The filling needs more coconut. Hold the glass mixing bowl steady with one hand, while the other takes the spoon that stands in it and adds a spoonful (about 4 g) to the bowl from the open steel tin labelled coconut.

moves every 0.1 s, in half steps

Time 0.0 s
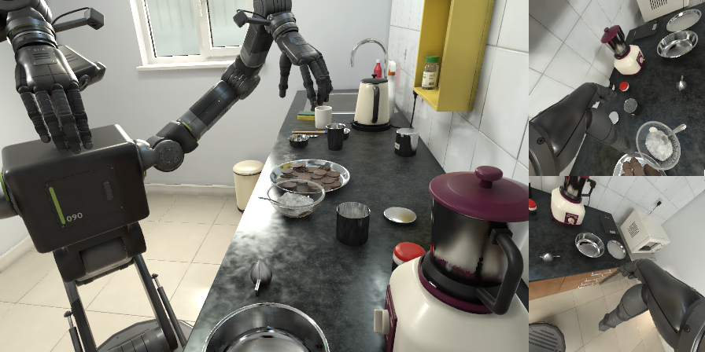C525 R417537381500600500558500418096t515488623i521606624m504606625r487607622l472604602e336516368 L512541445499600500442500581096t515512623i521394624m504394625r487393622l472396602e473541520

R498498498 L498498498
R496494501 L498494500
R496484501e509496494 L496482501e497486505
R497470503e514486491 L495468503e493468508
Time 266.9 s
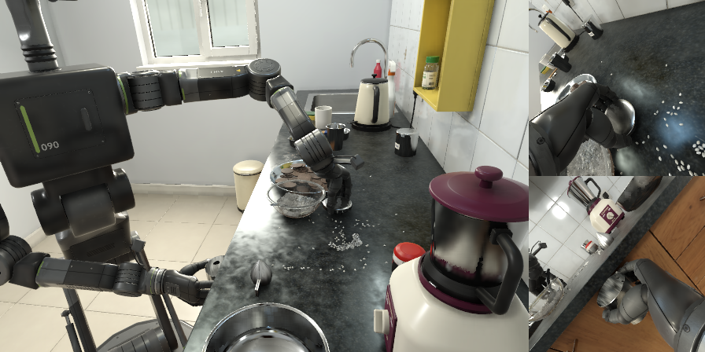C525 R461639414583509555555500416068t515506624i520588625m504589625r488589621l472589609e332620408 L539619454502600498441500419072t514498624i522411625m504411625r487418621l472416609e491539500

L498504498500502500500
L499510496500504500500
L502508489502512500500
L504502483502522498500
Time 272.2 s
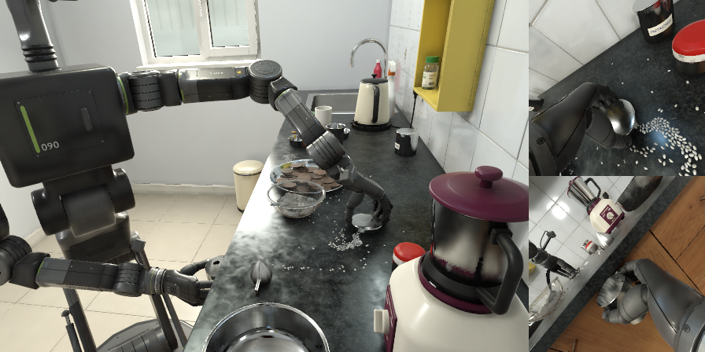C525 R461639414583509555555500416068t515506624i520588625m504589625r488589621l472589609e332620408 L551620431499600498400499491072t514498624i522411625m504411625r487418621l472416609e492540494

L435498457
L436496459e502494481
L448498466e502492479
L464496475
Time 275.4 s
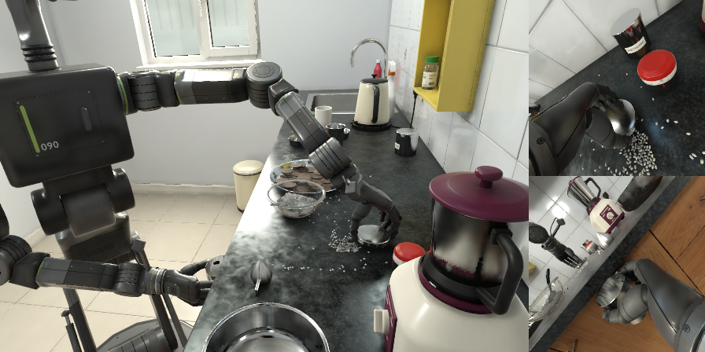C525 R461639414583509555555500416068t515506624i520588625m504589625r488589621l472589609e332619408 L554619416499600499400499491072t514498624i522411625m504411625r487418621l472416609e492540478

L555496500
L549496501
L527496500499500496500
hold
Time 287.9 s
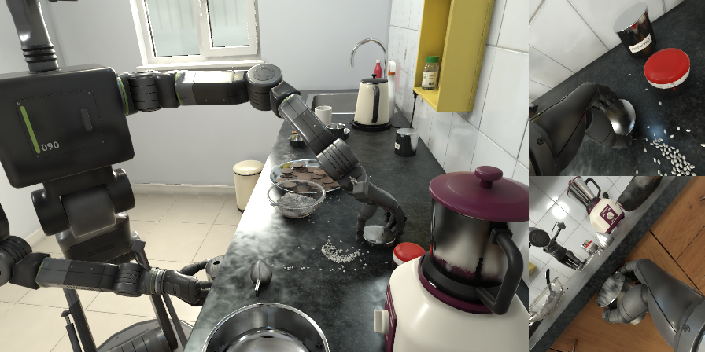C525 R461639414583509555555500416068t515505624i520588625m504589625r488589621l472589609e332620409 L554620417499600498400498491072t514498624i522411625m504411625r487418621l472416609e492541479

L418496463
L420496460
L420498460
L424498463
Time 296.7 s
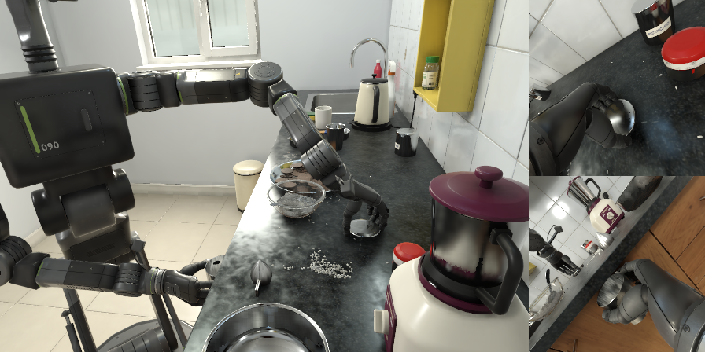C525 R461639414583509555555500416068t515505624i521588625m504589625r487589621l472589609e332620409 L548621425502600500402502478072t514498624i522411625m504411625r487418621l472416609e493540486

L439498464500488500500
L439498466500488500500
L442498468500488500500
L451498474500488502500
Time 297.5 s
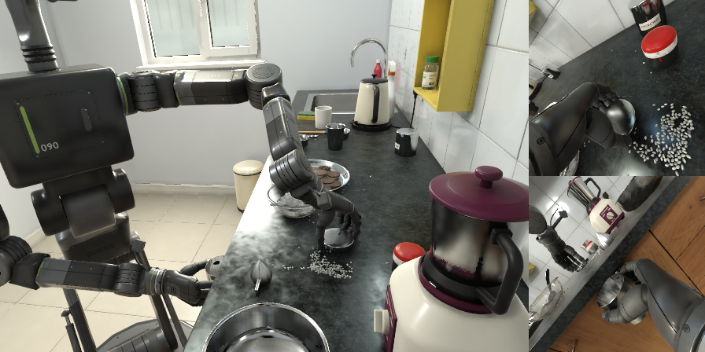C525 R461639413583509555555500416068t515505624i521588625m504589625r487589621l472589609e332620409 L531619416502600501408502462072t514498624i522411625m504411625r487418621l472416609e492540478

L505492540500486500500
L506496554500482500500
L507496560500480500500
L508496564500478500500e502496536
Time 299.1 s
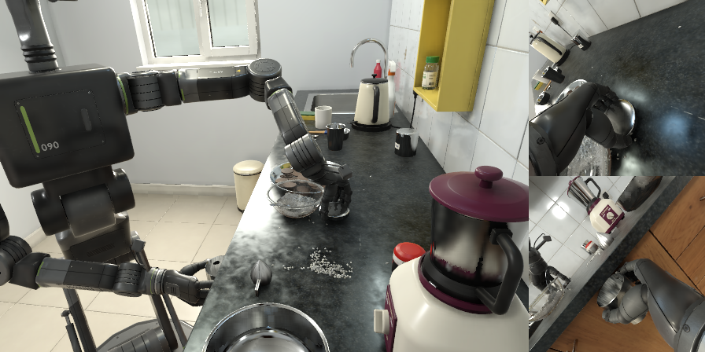C525 R461639414583509555555500416068t515505624i521588625m504589625r487589621l472589609e332620409 L535619446501600501428502431072t514498624i522411625m504411625r487418621l472416609e492539496

L497506497
L494512493500504500500
L494510489500512500500
Rt502522498i499488500 L490502484498522500500
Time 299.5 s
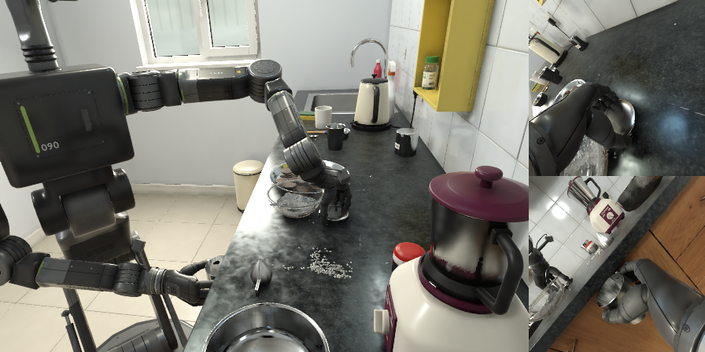C525 R461639414583509555555500416068t515505624i521588625m504589625r487589621l472589609e332620409 L535621445501600501425502434072t514498624i522411625m504411625r487418621l472416609e492540495

L482496473500530500500
L473496461500534500500
L469498454500534500500
L471498451500530500500
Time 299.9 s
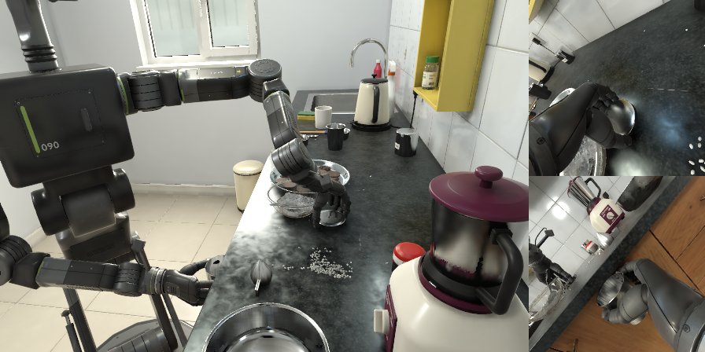C525 R461639414583509555555500416068t516506624i520588625m504589625r487589621l472589609e332620409 L530621438501600501412501452072t514498624i522411625m504411625r487418621l472416609e492540495

L471498453500524500500
Rt500521499r501495501 L471498453500520500500
L471498453500516500500
L472496455498512500500e501496469
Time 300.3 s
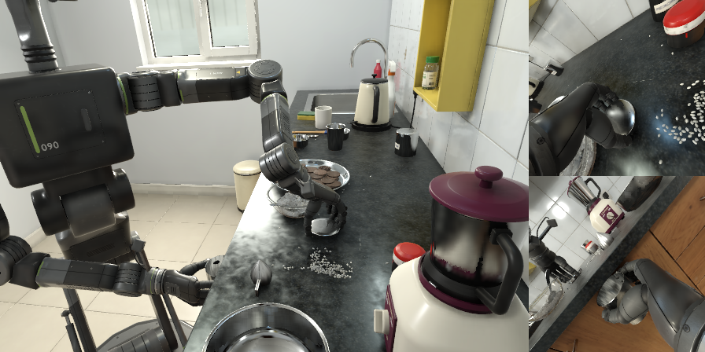C525 R461639414583509555555500416068t516505624i520588625m504589625r488589621l472589609e332620409 L525621428501600501406502466072t514498624i522411625m504411625r487418621l472416609e492540490

Rt499522498r501497500 L475496462498510500500e501494475
L484496473500510500500
L492490483
L500482484500504500500
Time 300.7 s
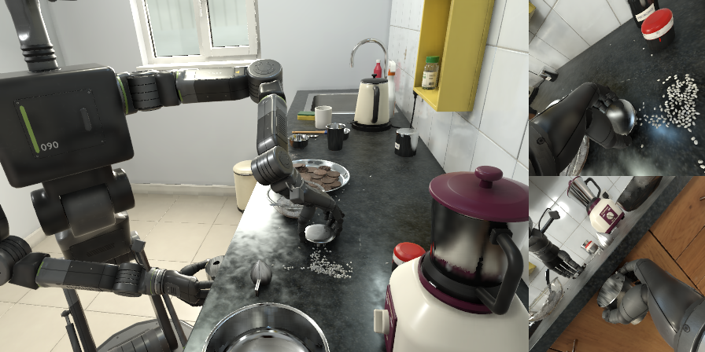C525 R461639413583509555555500416068t515505624i520588625m504589625r488589621l472589609e332620408 L522620422501600501404501473072t514498624i522411625m504411625r487418621l472416609e492539486

L512484469
L520492451
L528496432
L534498421500500502500
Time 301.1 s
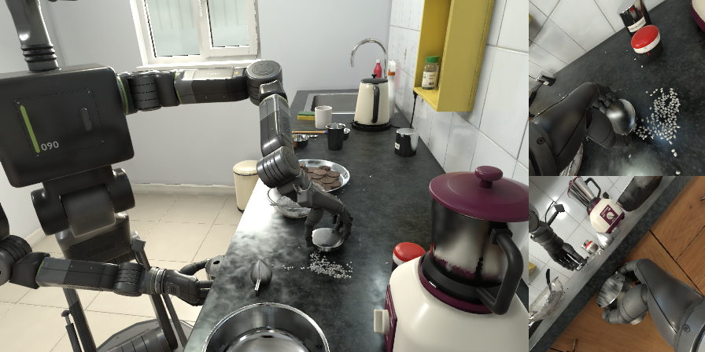C525 R461639414583509555555500416068t515505624i520588625m504589625r488589621l472589609e332620409 L525619415501600501404501474072t514498624i522411625m504411625r487418621l472416609e492539478

L537498416502500502500
L535496419
L535496419500500500500
L534496421500500500500
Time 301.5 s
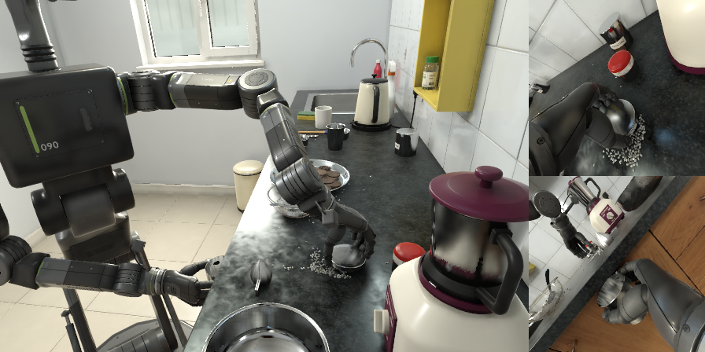C525 R461639413583509555555500416068t515505624i520588625m504589625r488589621l472589609e332620409 L533619397499600502404500473072t514498624i522411625m504411625r487418621l472416609e488542459

L532496430
L526498443
L514502470500502500500
L499508494
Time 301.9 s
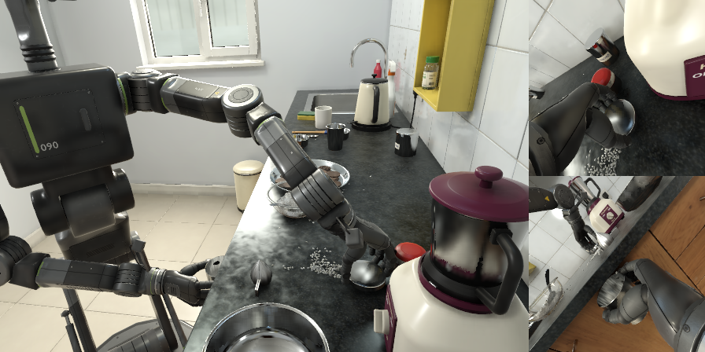C525 R461639413583509555555500416068t515505624i520588625m504589625r488589621l472589609e332620409 L539619383498600502403499474072t514498624i522411625m504411625r487418621l472416609e480548443

L485506514500504498500
L472502522500508498500
L456496534500510498500
L440496544498512500500
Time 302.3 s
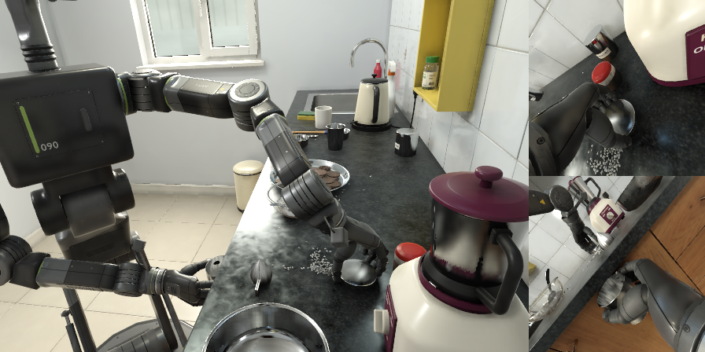C525 R461639414583509555555500416068t515505624i520588625m504589625r488589621l472589609e332620409 L535621387499600502402500479072t514498624i522411625m504411625r487418621l472416609e485545452

L433496550498512502500
L433496550500512502500
L435498549500512500500e517476560
Re500502502 L437498547500512500500e514482552
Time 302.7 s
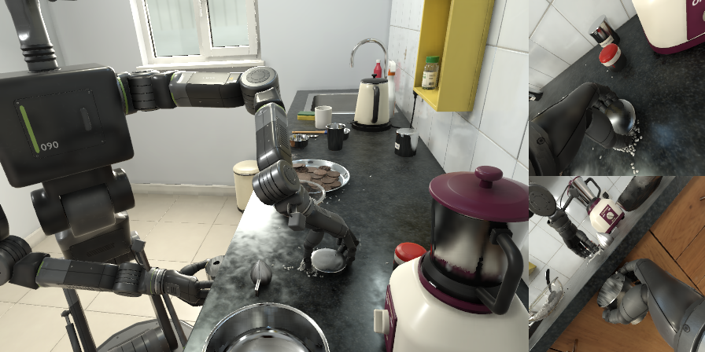C525 R461639414583509555555500416068t515505624i520588625m504589625r488589621l472589609e332619408 L521620397500600501401500488072t514498624i522411625m504411625r487418621l472416609e490540466

L449498538500510502500
L463500527502508502500
L483490508500506502500
L499486494500504502500
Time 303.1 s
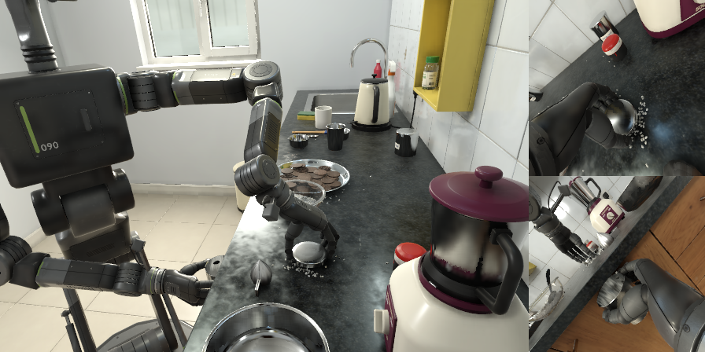C525 R461638414583509555555500416068t515505624i520588625m504589625r488589621l472589609e332620409 L513620403499600502400499494072t514498624i522411625m504411625r487418621l472416609e491538473

L511488477500502500500
L520494461500502498500
L528496449497500497500
L533496444
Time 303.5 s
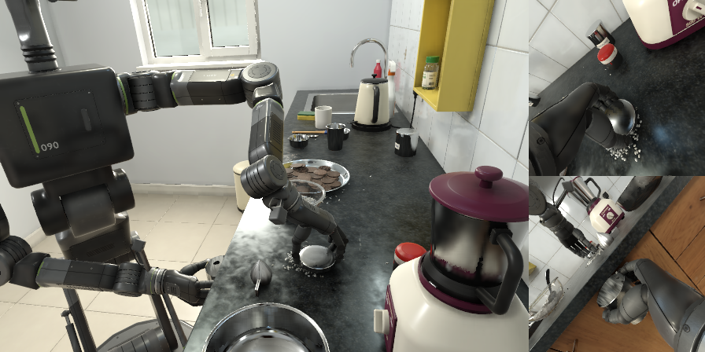C525 R461639414583509555555500416068t515505624i520588625m504589625r488589621l472589609e332620409 L517619397500600501400500495072t514498624i522411625m504411625r487418621l472416609e490539467

L530496448
L524496458499500496500
L511498477
L503496493
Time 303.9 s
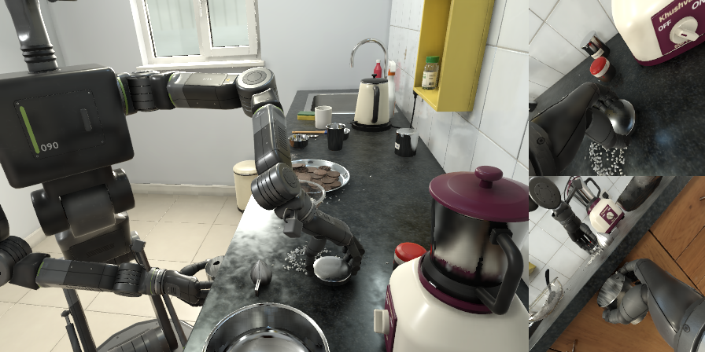C525 R461639413583509555555500416068t515505624i520588625m504589625r488589621l472589609e332620409 L523619387501600501400501495072t514498624i522411625m504411625r487418621l472416609e488541459

hold
L498496500
Rt501522498r499497500
hold
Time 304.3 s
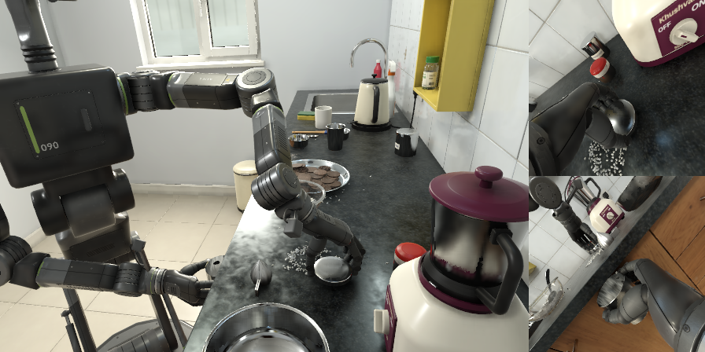C525 R461639414583509555555500416068t515505624i520588625m504589625r488589621l472589609e332620409 L523619387502600500400502495072t514498624i522411625m504411625r487418621l472416609e488541459

hold
hold
hold
hold
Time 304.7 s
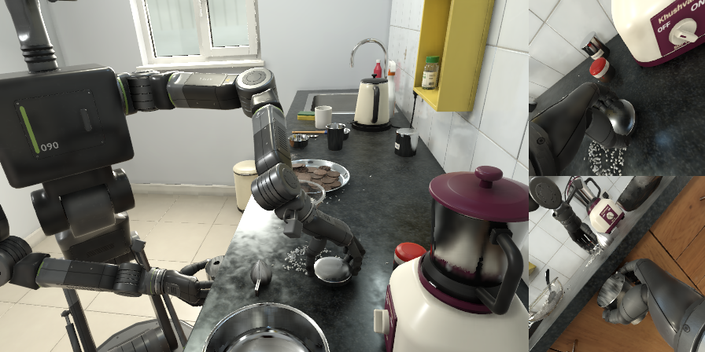C525 R461639413583509555555500416068t515505624i520588625m504589625r487589621l472589609e332620409 L523619387502600500400502495072t514498624i522411625m504411625r487418621l472416609e488541459

hold
hold
hold
hold
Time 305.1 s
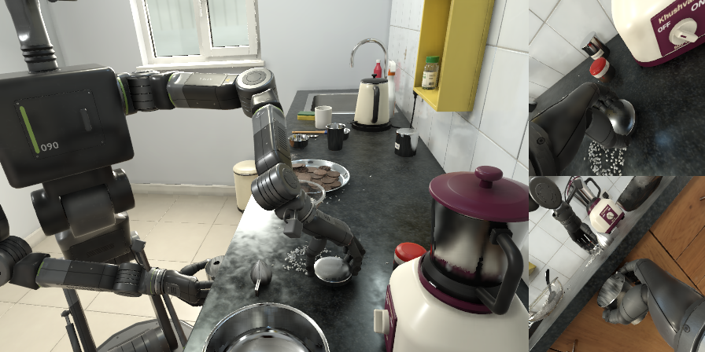C525 R461639413583509555555500416068t515505624i520588625m504589625r487589621l472589609e332620409 L523619387502600500400502495072t514498624i522411625m504411625r487418621l472416609e488541459

L477496478503506503500
L460498460505512505500
L464504467505514503500
L482510492502512500500
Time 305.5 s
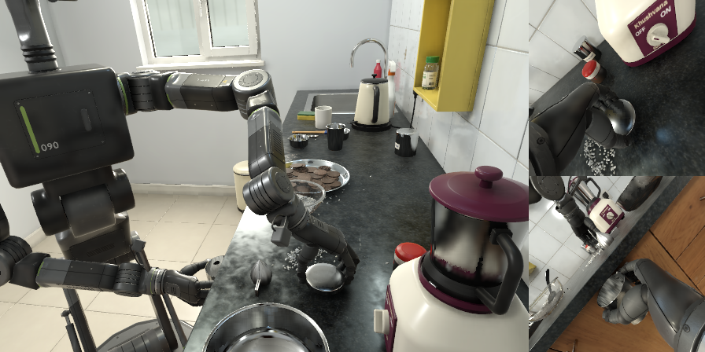C525 R461639414583509555555500416068t515505624i520588625m504589625r487589621l472589609e332620409 L519619382499600503400499500072t514498624i522411625m504411625r487418621l472416609e486541454

L487506517500510500500
L485500534500510500500
L474496549
L465498563500504500500
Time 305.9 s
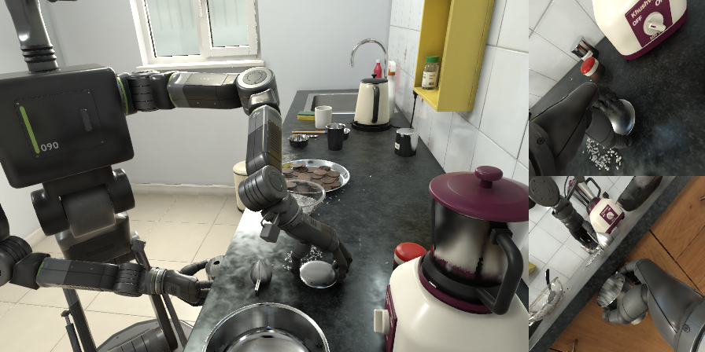C525 R461639414583509555555500416068t515505624i520588625m504589625r487589621l472589609e332620409 L516621386500600503400499508072t514498624i522411625m504411625r487418621l472416609e489540461

L460496570
L462498570
L469498556e509490543
Re502500502 L478498540
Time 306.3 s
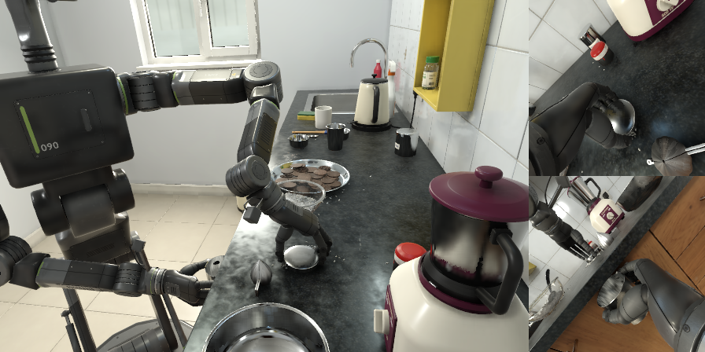C525 R461639414583509555555500416068t515505624i520588625m504589625r487589621l472589609e332620409 L508620401500600503400500509072t514498624i522411625m504411625r487418621l472416609e492538473

L492492518
L509486502
L530492496500500502500
L549494491
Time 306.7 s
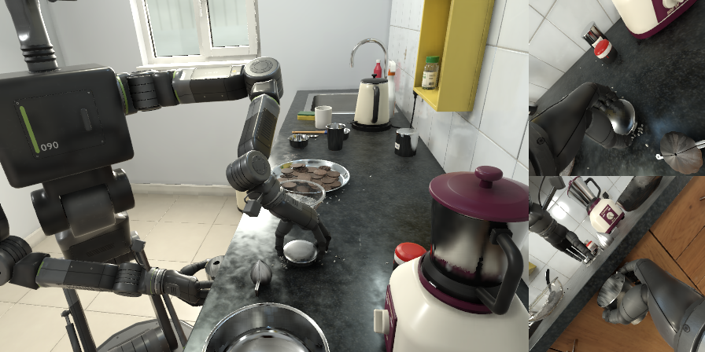C525 R461639413583509555555500416068t515505624i520588625m504589625r487589621l472589609e332620409 L509619403499600503400499509072t514498624i522411625m504411625r487418621l472416609e492536475

L565496490498500500500
L577496487498500500500
L583496488498500500500
L581496486498500500500
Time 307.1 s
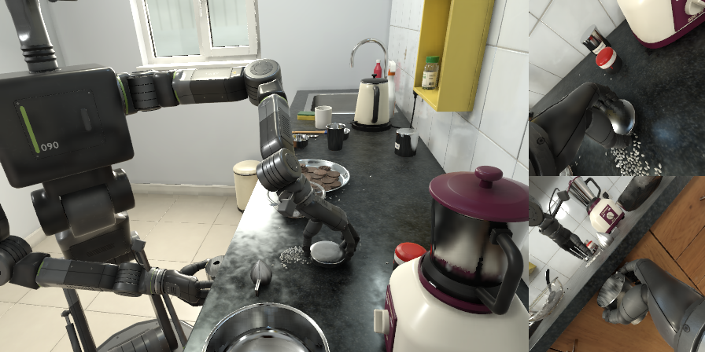C525 R461639414583509555555500416068t515505624i520588625m504589625r487589621l472589609e332620409 L525619401498600502400498509072t514498624i522411625m504411625r487418621l472416609e492538474

Rr501496500 L569496489498500500500
L558498491498500500500
L530502496
L502506502
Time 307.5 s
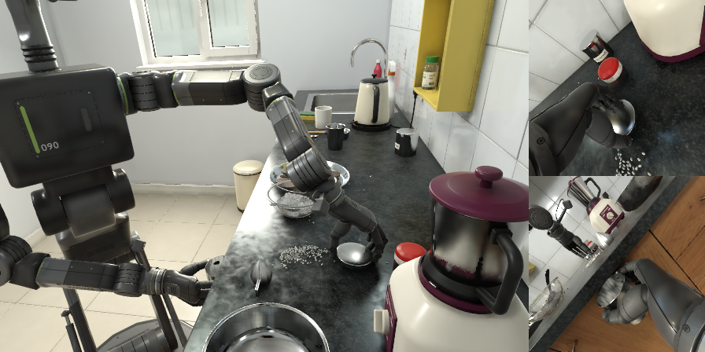C525 R461639413583509555555500416068t515505624i520588625m504589625r487589621l472589609e332620409 L538619399497600501400497509072t514498624i522411625m504411625r487418621l472416609e491540471

L479506507
L464502514
L445496520
L428496526
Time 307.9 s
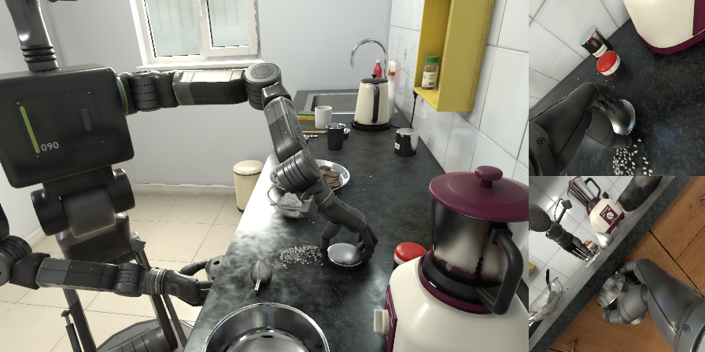C525 R461639413583509555555500416068t515505624i520588625m504589625r487589621l472589609e332620409 L533621401498600501400497509072t514498624i522411625m504411625r487418621l472416609e492539474

L420496528
L422498527
L438498524
L457498518
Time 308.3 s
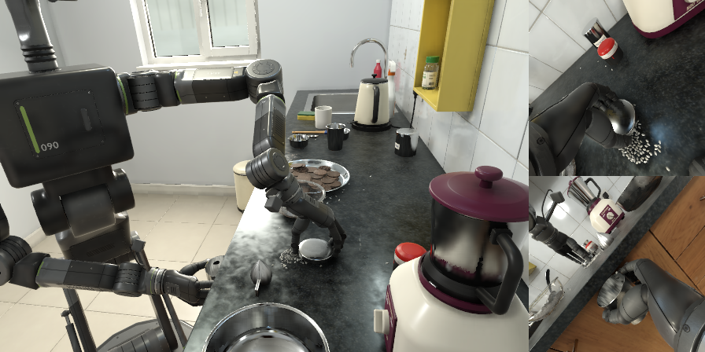C525 R461639414583509555555500416068t515505624i520588625m504589625r487589621l472589609e332620409 L516620407498600501400498509072t514498624i522411625m504411625r487418621l472416609e492538481

L480492511
L498488509
L516488517498500500500
L527492529
